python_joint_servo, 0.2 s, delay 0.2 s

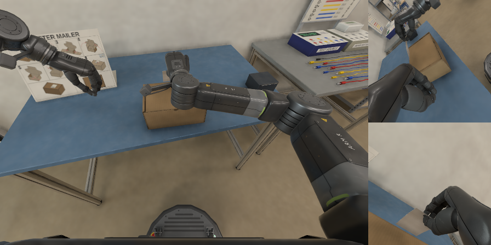R joints 78 17 -81 104 -2 -77 80, 581 51 1096, 70 11 -70, 69 12 71, 0, tips 15 40 123, 21 51 125, 4 51 125, -13 48 121, -28 49 110. L joints 106 63 -97 83 127 -76 -58, 481 326 1072, 0 0 -100, -26 97 0, 0, tips 14 -41 123, 21 -51 125, 4 -50 125, -12 -51 122, -27 -53 109. Torso joints 315. Base. Head 0 50. Camera 81 4 1400, 62 0 -78, 0 -100 0
right.servo_j([1.364, 0.291, -1.422, 1.807, -0.032, -1.344, 1.399])
right.gripper.move(0.000)
right.move_thumb(0.015, 0.040, 0.123)
right.move_index(0.021, 0.051, 0.125)
right.move_middle(0.004, 0.051, 0.125)
right.move_ring(-0.013, 0.048, 0.121)
right.move_little(-0.028, 0.049, 0.110)
left.servo_j([1.844, 1.108, -1.697, 1.440, 2.210, -1.322, -1.015])
left.gripper.move(0.000)
left.move_thumb(0.014, -0.041, 0.123)
left.move_index(0.021, -0.051, 0.125)
left.move_middle(0.004, -0.050, 0.125)
left.move_ring(-0.012, -0.051, 0.122)
left.move_little(-0.027, -0.053, 0.109)
torso.move(0.315)
base.move(0.000, 0.000, 0.000)
head.move(0.001, 0.871)

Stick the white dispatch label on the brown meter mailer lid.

right.servo_j([1.285, 0.305, -1.482, 1.870, -0.166, -1.383, 1.443])
right.move_thumb(0.014, 0.048, 0.121)
right.move_index(0.020, 0.043, 0.121)
right.move_middle(0.005, 0.046, 0.122)
right.move_little(-0.028, 0.049, 0.109)
left.servo_j([1.808, 0.835, -1.702, 1.287, 2.213, -1.230, -0.941])
left.move_thumb(0.015, -0.043, 0.123)
left.move_index(0.021, -0.048, 0.125)
left.move_middle(0.004, -0.049, 0.124)
